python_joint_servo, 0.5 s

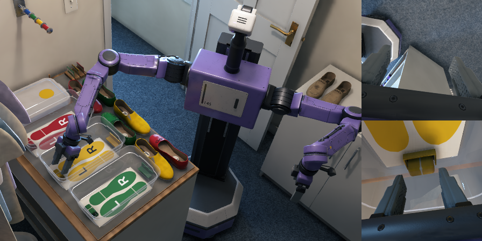R joints 113 72 56 84 -83 -66 61, 599 -540 875, 43 -22 -88, 45 90 0, 53. L joints 155 80 38 115 -36 -120 -18, 419 379 979, 0 0 -100, 100 0 0, 94. Torso joints 672. Base. Camera 1414 84 2204, -68 -13 -72, -30 95 11
right.servo_j([1.973, 1.264, 0.982, 1.464, -1.456, -1.159, 1.062])
right.gripper.move(0.053)
left.servo_j([2.699, 1.390, 0.662, 2.011, -0.621, -2.086, -0.313])
left.gripper.move(0.094)
torso.move(0.672)
base.move(0.000, 0.000, 0.000)

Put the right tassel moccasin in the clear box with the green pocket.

right.servo_j([2.102, 1.401, 1.044, 1.559, -1.247, -1.311, 0.658])
left.servo_j([2.700, 1.391, 0.662, 2.012, -0.621, -2.087, -0.312])
